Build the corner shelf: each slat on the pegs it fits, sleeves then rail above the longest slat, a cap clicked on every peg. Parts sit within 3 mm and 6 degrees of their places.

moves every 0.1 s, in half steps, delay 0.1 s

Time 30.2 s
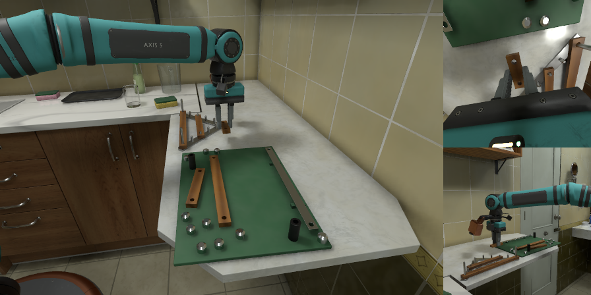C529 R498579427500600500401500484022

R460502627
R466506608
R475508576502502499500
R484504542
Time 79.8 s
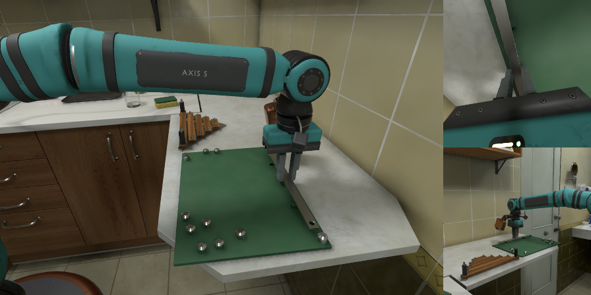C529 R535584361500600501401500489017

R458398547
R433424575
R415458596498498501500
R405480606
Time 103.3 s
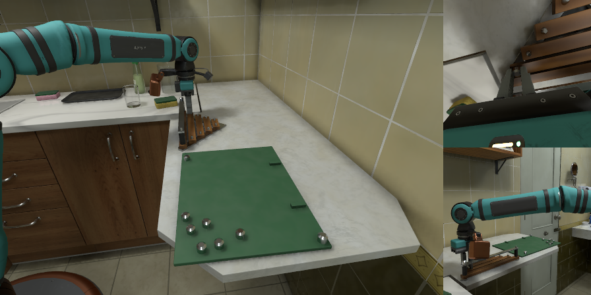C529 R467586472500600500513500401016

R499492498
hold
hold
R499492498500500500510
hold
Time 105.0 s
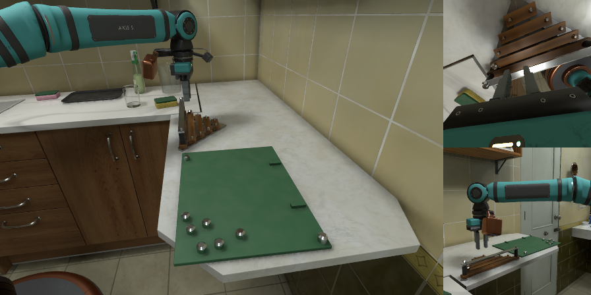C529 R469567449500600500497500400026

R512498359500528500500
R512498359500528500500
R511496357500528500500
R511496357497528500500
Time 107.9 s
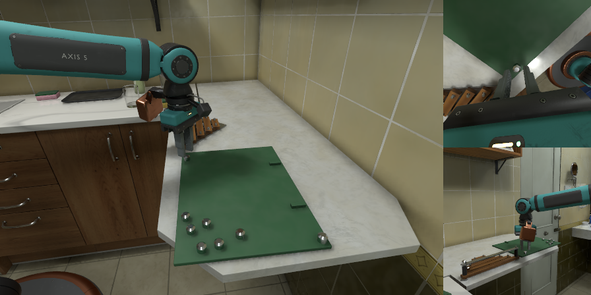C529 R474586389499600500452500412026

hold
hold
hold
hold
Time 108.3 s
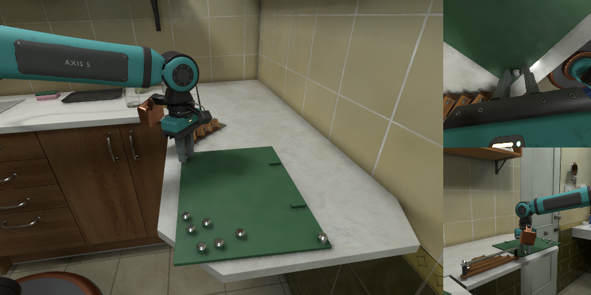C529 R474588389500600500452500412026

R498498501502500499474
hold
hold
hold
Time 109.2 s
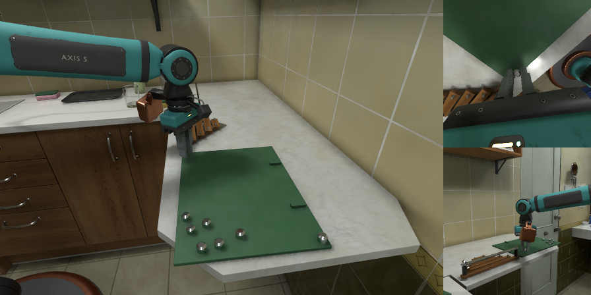C529 R474581389500600501452501412016

R500404563
R500434600
R500466627498500501500
R498484641
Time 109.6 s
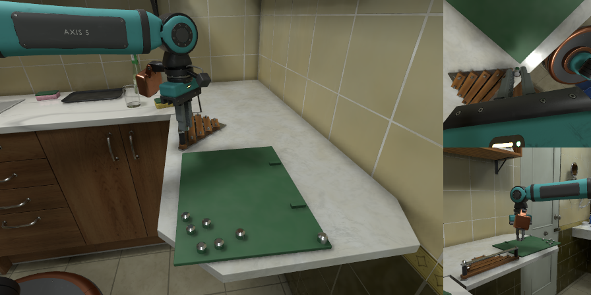C529 R474568403500600500452500412016

R499494646
R497498647
R497500647
R497500647
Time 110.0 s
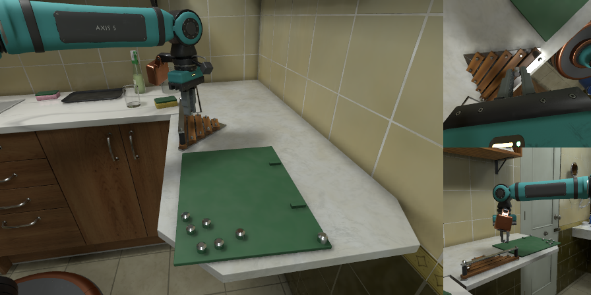C529 R474567427500600499452499412016

R499500648
R499502646
R499510643
R499522636
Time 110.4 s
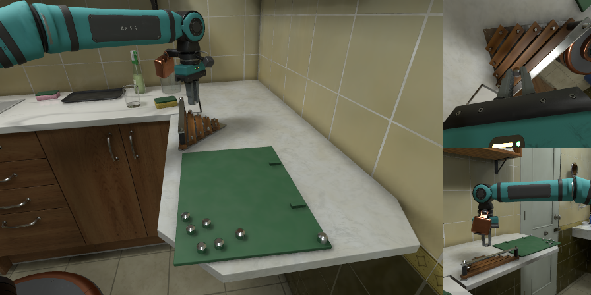C529 R475568454500600499452499412016

R499542603
R499554568
R498544531
R498524511
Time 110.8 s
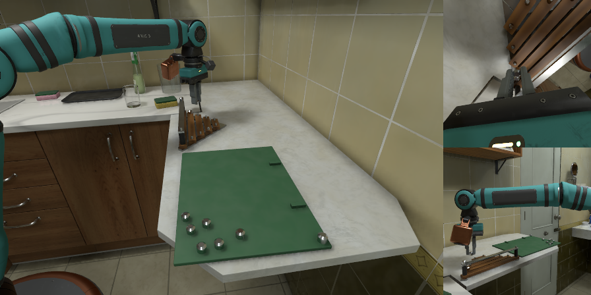C529 R475576466500600499452499412016

hold
hold
hold
hold
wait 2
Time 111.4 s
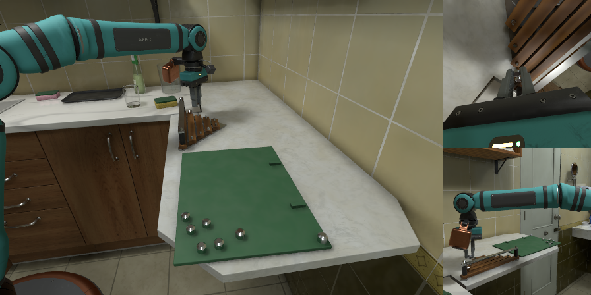C529 R475577466500600500452500412016

R501496494
hold
hold
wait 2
R499520498
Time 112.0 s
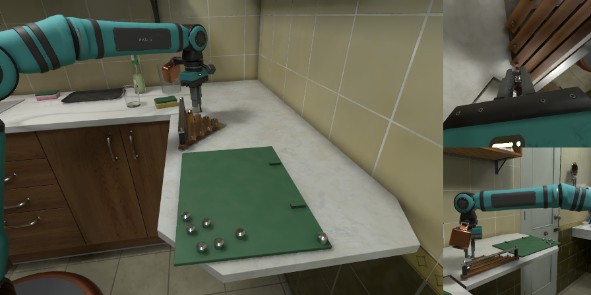C529 R475577466500600500452500412016

R499542498
R499550498
R500540497
R499530496
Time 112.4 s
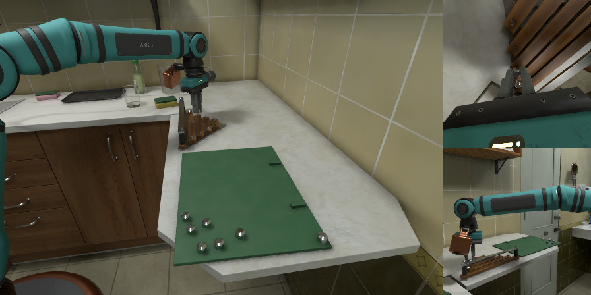C529 R475584466499600500452499412016

R499524496502500499500
hold
hold
R500502497
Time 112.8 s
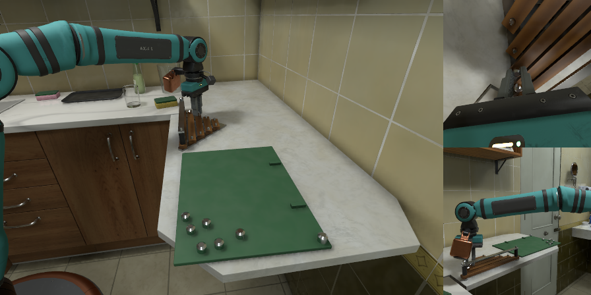C529 R475586466500600501452501412016

R500494497
hold
hold
hold
R498492497500500500510
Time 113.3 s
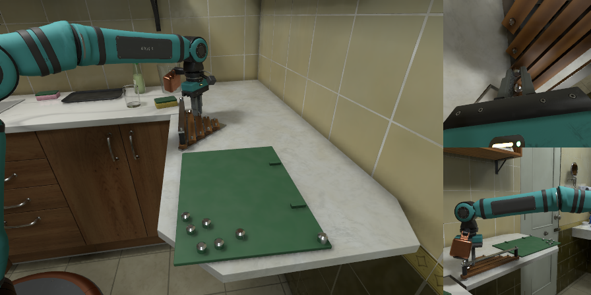C529 R475586466500600500452500412016

hold
hold
R500498497
R500494497
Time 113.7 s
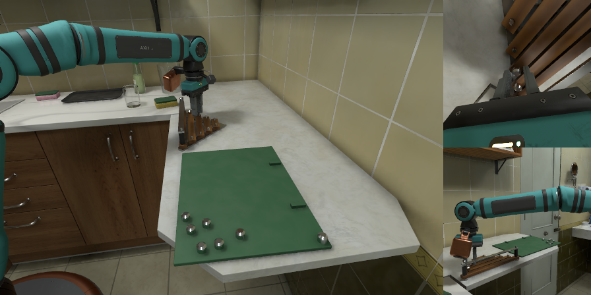C529 R475585466500600500452500412026

R500472497
R498446494
R500418477500504500500
R502406453500508500500
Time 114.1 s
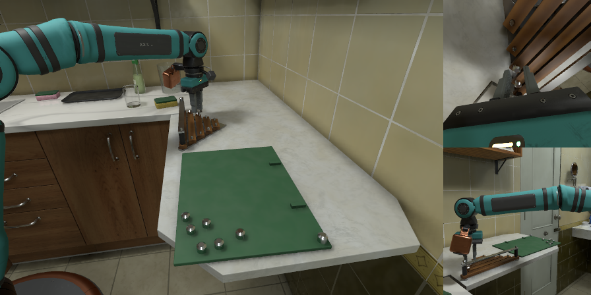C529 R475577464500600500451500413026

R503422418500510500500
R503450388500512500500
R506476368500512500500
R506490361500512500500
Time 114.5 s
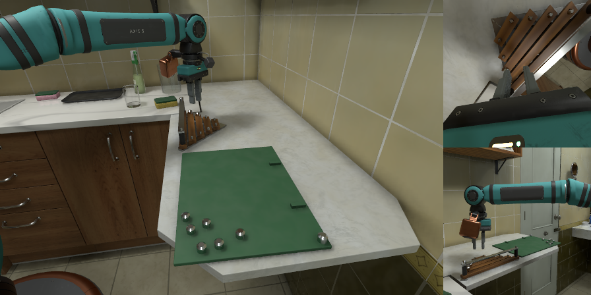C529 R476569449500600500446500416026

R506496358500512500500
R505496359500510500500
R505496359499510498500
R505496359499512498500
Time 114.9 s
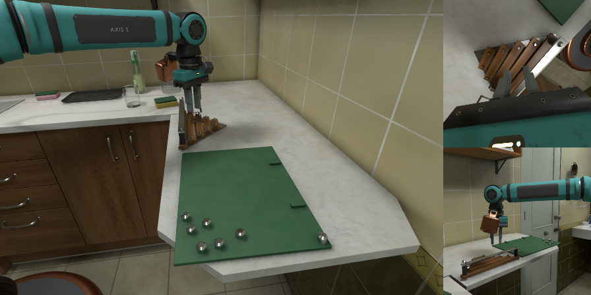C529 R477568426500600501441500419026

R505498359499512498500
R505498359498512501500
R505498359498512501500
R506498361498512501500
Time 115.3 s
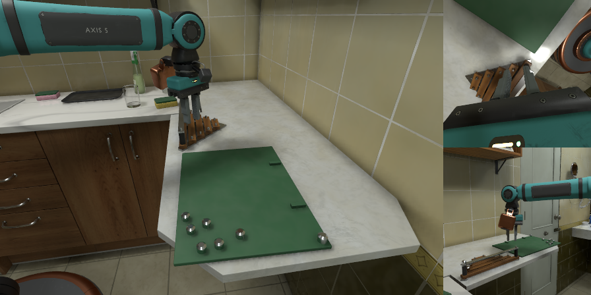C529 R477569403499600501436500423026

R506496361499512498500
R505498359499512498500
R505498359499512498500
R506498358497512500500
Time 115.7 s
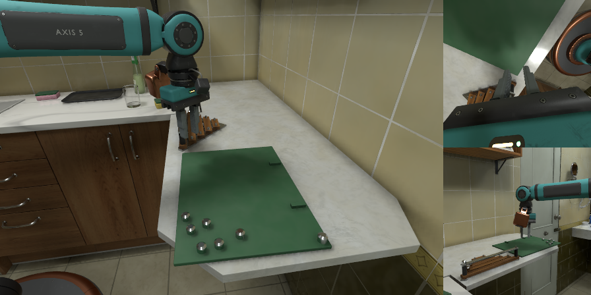C529 R478569380500600501431501428026

R507498360497510500500
R507496360497510500500
R506496361500512500500
R506500361498512501500
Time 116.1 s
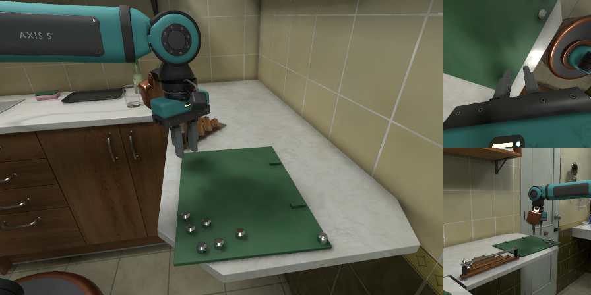C529 R480568357500600501426500432026

R504516365497512500500
R505532376497512500500
R502552409497510500500
R502560446497508500500
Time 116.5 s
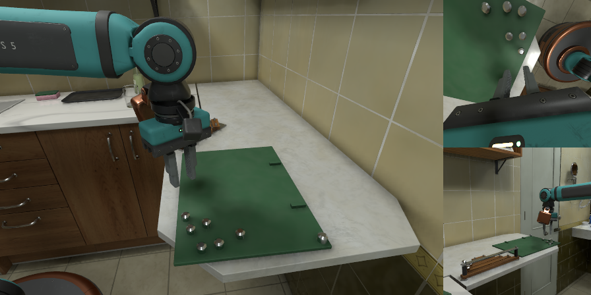C529 R480573336499600501422500438026

R499546476
R500526493
hold
hold
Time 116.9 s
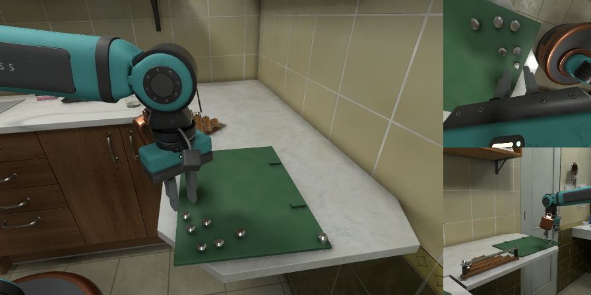C529 R481579333500600500421500439026

hold
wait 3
R495498504
hold
hold
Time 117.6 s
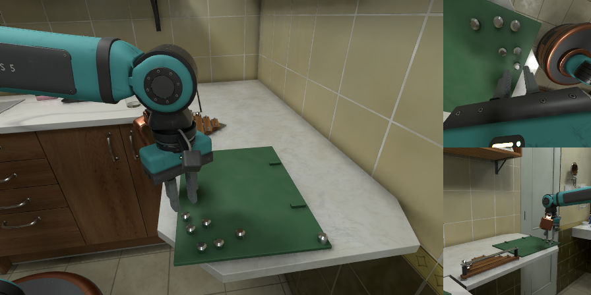C529 R481579333500600500421499439026

hold
hold
R497510500502500499500
R496524501
R496536501
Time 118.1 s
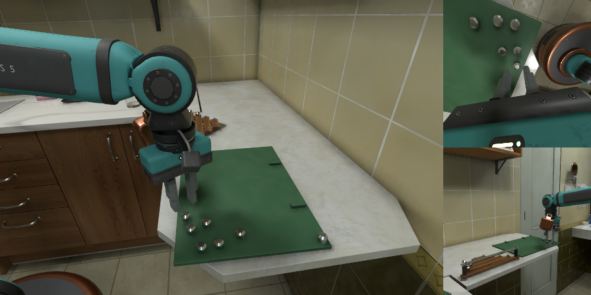C529 R480581334500600500421500439026

R498540501
R498534501
R498526501
R497514500
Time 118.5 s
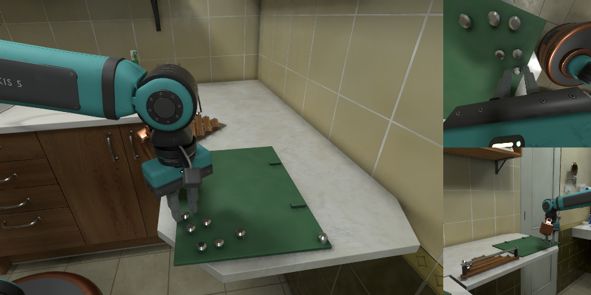C529 R480588334500600500421500439026

hold
R497500500
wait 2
R497498500500500500474
hold
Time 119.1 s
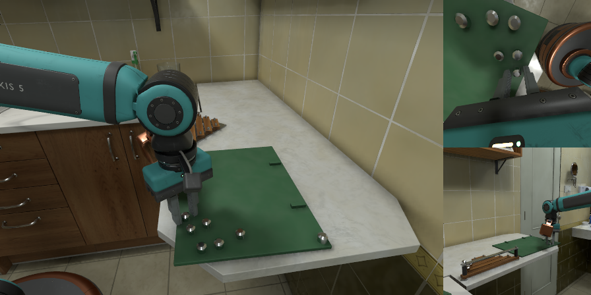C529 R480588334500600500421500439026

hold
hold
R498482501
R499458506
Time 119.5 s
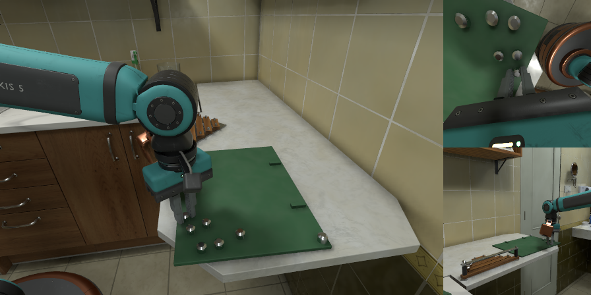C529 R480588334500600500421500439016

R499438528
R499434566
R499446603
R500468627
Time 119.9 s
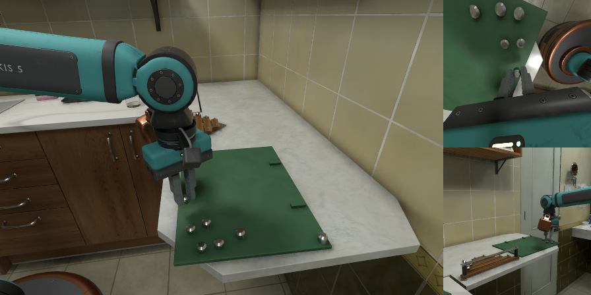C529 R481578345500600500421500439016

R499484638
R499494643
R498498644
R501498644
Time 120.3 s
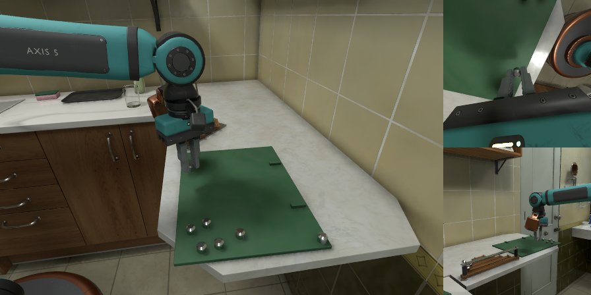C529 R481577365500600499421500439016

R499498646
R499498646
R499500646
R501500644
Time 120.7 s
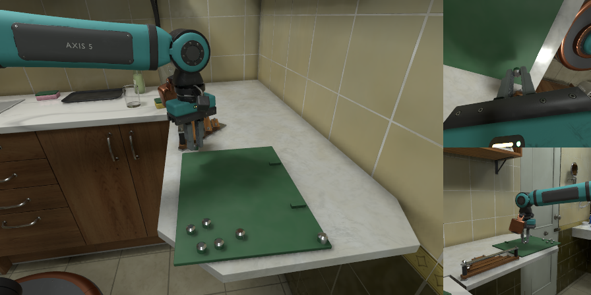C529 R481577389500600500421500439016

R501500644
R501498644
R501498644
R502498646
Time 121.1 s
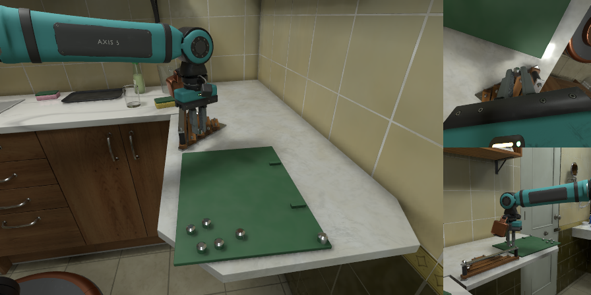C529 R482577413500600500421500439016

R502498646
R501500644
R501500644
R501500644
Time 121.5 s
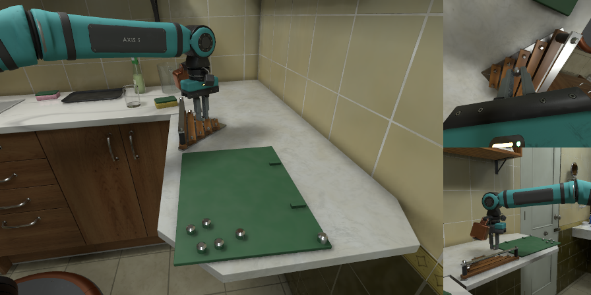C529 R483577437500600500421500439016

R501498634
R501498614
R500498580
R499498546
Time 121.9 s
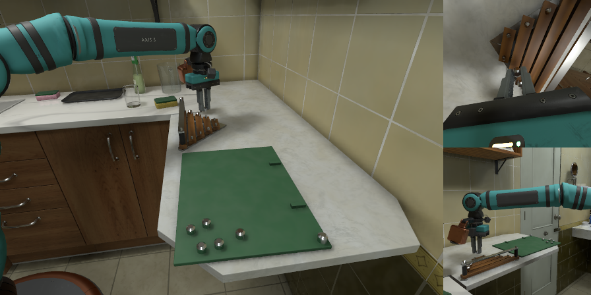C529 R483577457500600500421500439016

hold
hold
hold
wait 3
R501496494
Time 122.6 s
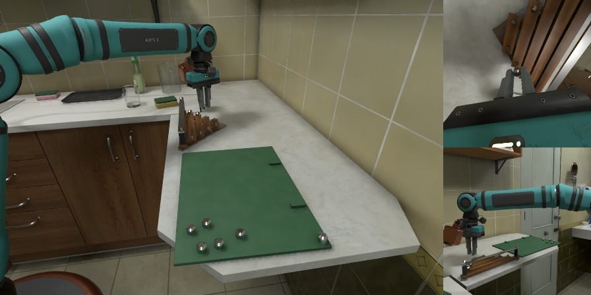C529 R483577460500600500421500439016

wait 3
R500498497
hold
hold
R499522498
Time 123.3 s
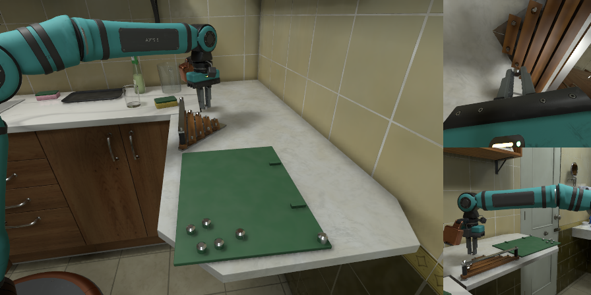C529 R483577460500600500421500439016

R499544498
R499550498
R499540498
R498530497
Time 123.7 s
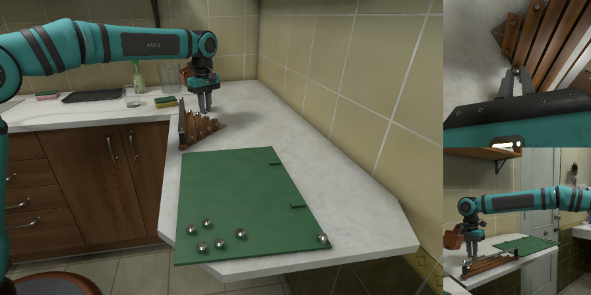C529 R483583460500600500421500439016

R498524497
R498516497
R500512497
R500504497
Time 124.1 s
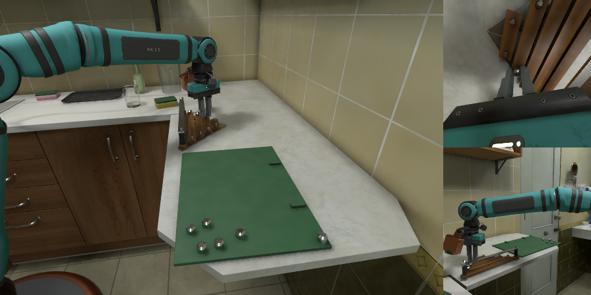C529 R483586460501600501421501439016

R500496497
R500494497
hold
hold
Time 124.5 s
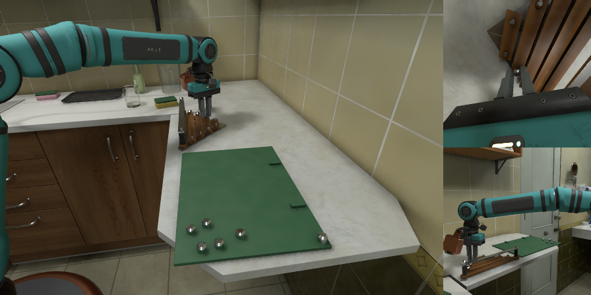C529 R483586460500600500421500439016

R499494498500500500510
hold
hold
hold
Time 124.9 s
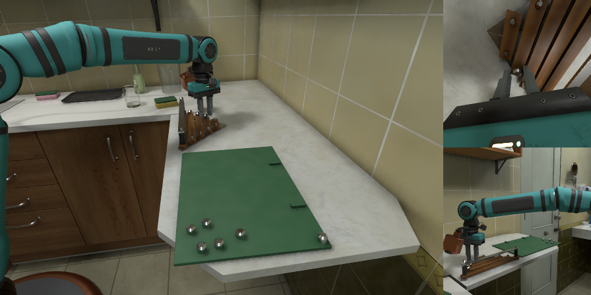C529 R483585460500600500421500439026

R499494496
R499472496
R500450487500502500500
R502446453500510500500
R504456412500518500500
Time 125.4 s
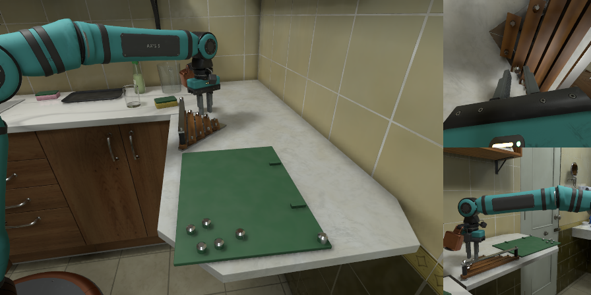C529 R484579456500600500419500441026

R506474381500526500500
R508486367500528500500
R508494364500530500500
R509496361500532500500
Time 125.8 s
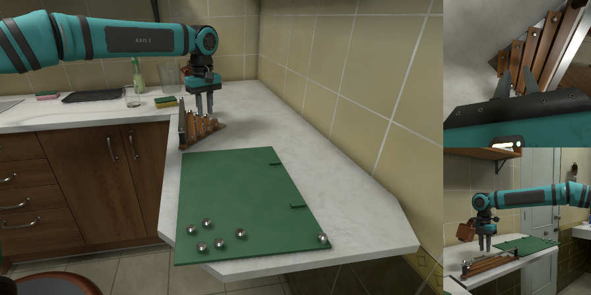C529 R485577437500600501412500453026

R507498362500532500500
R507498362499532498500
R507498362499532498500
R507496362499532498500
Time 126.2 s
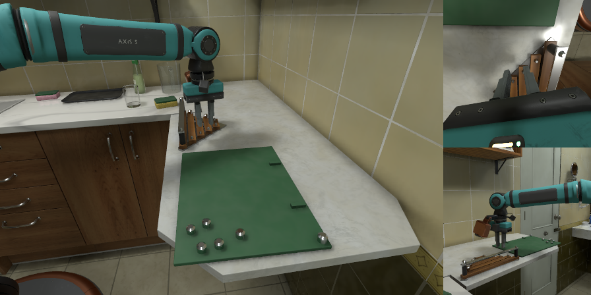C529 R486577415500600501404500470026

R506496361498532501500
R506496361498530501500
R507498362498530501500
R507498362499532498500
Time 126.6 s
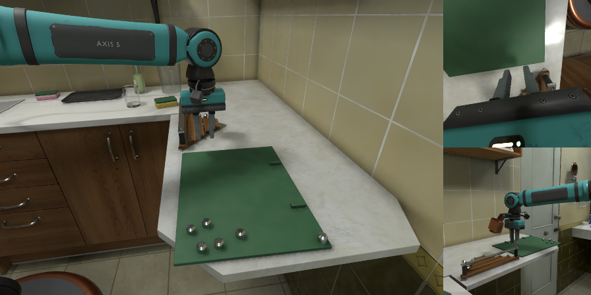C529 R487577392499600501401499488026

R507498362499532498500
R507498362499532498500
R507498362497532500500
R507498362497532500500
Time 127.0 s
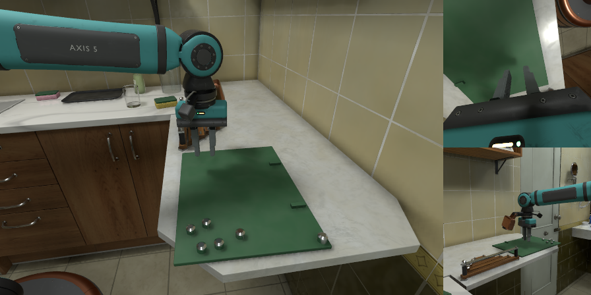C529 R489577369500600501400500507026

R507496362497532500500
R508498364500530500500
R508498364500530500500
R508500367497530500500
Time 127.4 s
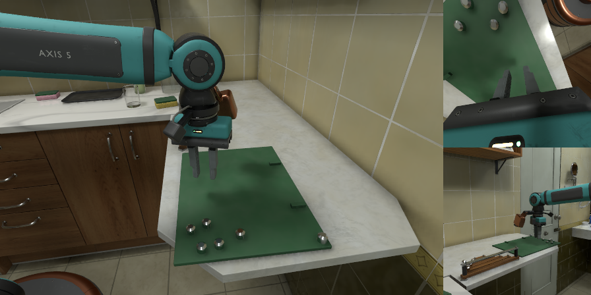C529 R490577347500600502403499524026

R505506384497528500500
R505514409497522500500
R501512444
hold
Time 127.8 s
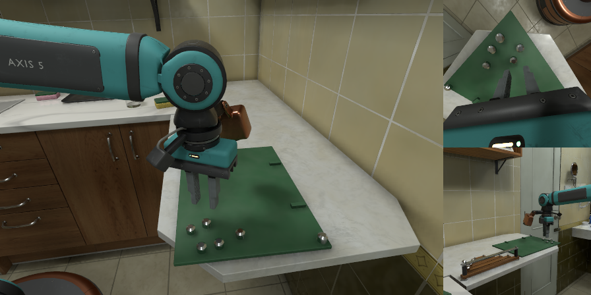C529 R491579330500600501407499537026

R498500491
hold
hold
R498498501500502500500
hold
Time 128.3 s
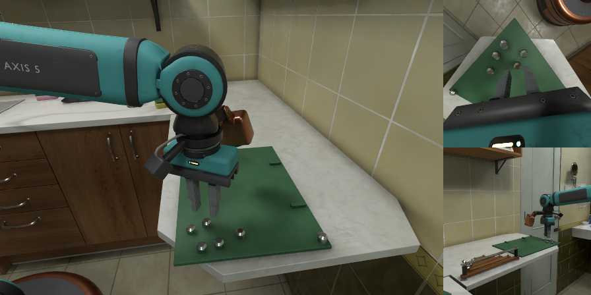C529 R491579329500600500407500538026

hold
hold
R498512501
R498526501
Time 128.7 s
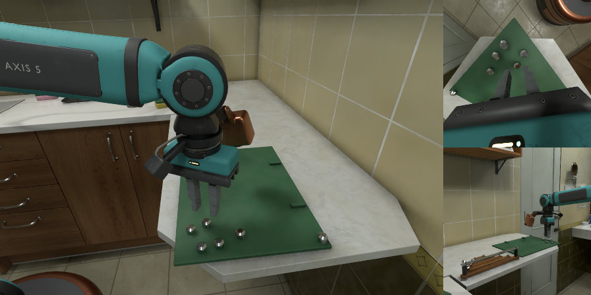C529 R491580329500600500408500539026

R498538501
R497538500
R497532500
R496524501
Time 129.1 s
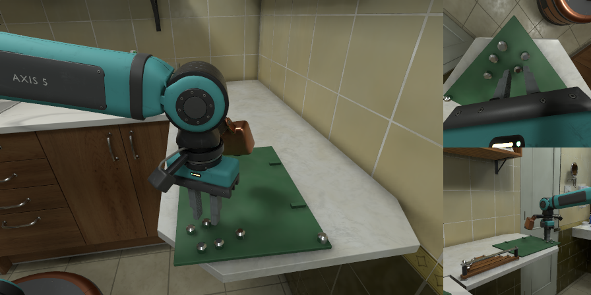C529 R491586329500600500408499539026

R497514502
hold
hold
R497498500
